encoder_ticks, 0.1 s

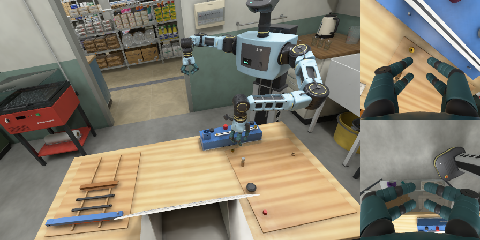R joints 95 87 -81 126 -81 101 70, 362 -340 235, 0 0 -100, -87 50 0, 13, tips 19 -15 109, 19 14 109, -19 15 109, -19 -15 109. L joints 65 46 -68 90 -107 94 -132, 513 241 90, -2 2 -100, -99 -14 1, 27, tips 19 22 131, 19 -21 131, -19 -22 131, -19 21 131. Torso joints 715. Base. Camera 1083 678 770, -39 -70 -60, -81 57 -14
3128,3036,1131,3478,1121,3201,2842,13,19,-15,109,19,14,109,-19,15,109,-19,-15,109,2789,2567,1270,3068,825,3122,549,27,19,22,131,19,-21,131,-19,-22,131,-19,21,131,715,0,0,2048

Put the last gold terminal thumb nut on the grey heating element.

3128,3036,1131,3478,1122,3201,2841,12,19,-14,109,19,14,109,-19,14,108,-19,-14,108,2777,2527,1252,2976,806,3063,430,27,19,22,131,19,-20,131,-19,-22,131,-19,22,131,715,0,0,2048
